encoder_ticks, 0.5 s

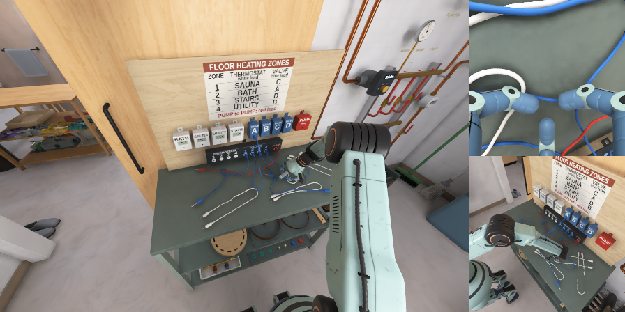R joints 33 48 82 41 49 -114, 534 -239 11, 26 34 -90, 55 72 43, 26, tips 0 -19 129, 19 11 132, -19 11 133. Torso joints 277. Base. Camera 52 188 685, 72 -21 -66, -28 -96 0
2428,2590,2986,2513,2608,747,26,0,-19,129,19,11,132,-19,11,133,277,0,0,2048

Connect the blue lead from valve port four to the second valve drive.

2436,2559,2991,2509,2637,756,40,0,-39,138,20,11,132,-19,11,133,277,0,0,2048
